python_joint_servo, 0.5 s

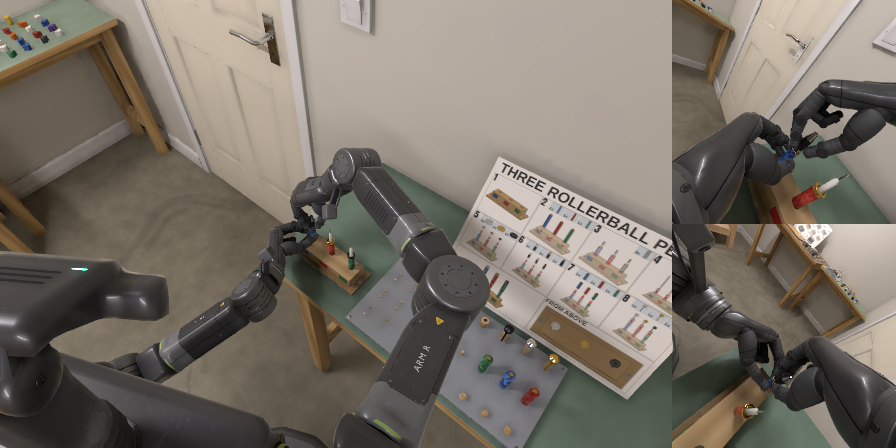R joints 86 18 -82 64 106 -64 -47, 567 3 94, 0 0 -100, 5 100 0, 8, tips 15 32 124, 24 55 126, 6 53 126, -10 40 66, -21 39 59. L joints 22 8 -43 103 -38 -55 133, 562 7 57, 73 -61 -30, -64 -77 0, 9, tips 15 -34 124, 23 -58 125, 5 -58 125, -10 -42 56, -22 -42 51. Torso joints 244. Base. Camera 17 -259 868, 57 21 -79, 29 -96 -5
right.servo_j([1.503, 0.312, -1.423, 1.120, 1.857, -1.123, -0.824])
right.gripper.move(0.008)
right.move_thumb(0.015, 0.032, 0.124)
right.move_index(0.024, 0.055, 0.126)
right.move_middle(0.006, 0.053, 0.126)
right.move_ring(-0.010, 0.040, 0.066)
right.move_little(-0.021, 0.039, 0.059)
left.servo_j([0.376, 0.142, -0.743, 1.797, -0.666, -0.967, 2.327])
left.gripper.move(0.009)
left.move_thumb(0.015, -0.034, 0.124)
left.move_index(0.023, -0.058, 0.125)
left.move_middle(0.005, -0.058, 0.125)
left.move_ring(-0.010, -0.042, 0.056)
left.move_little(-0.022, -0.042, 0.051)
torso.move(0.244)
base.move(0.000, 0.000, 0.000)

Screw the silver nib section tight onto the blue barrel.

right.servo_j([1.589, 0.417, -1.596, 1.458, 1.387, -0.878, 0.219])
right.gripper.move(0.000)
right.move_thumb(0.017, 0.047, 0.120)
right.move_index(0.022, 0.047, 0.123)
right.move_middle(0.005, 0.048, 0.122)
right.move_ring(-0.010, 0.040, 0.061)
right.move_little(-0.020, 0.040, 0.056)
left.servo_j([0.376, 0.142, -0.742, 1.797, -0.665, -0.967, 2.328])
left.gripper.move(0.000)
left.move_thumb(0.019, -0.062, 0.112)
left.move_index(0.021, -0.045, 0.120)
left.move_middle(0.005, -0.043, 0.117)
left.move_ring(-0.011, -0.042, 0.057)
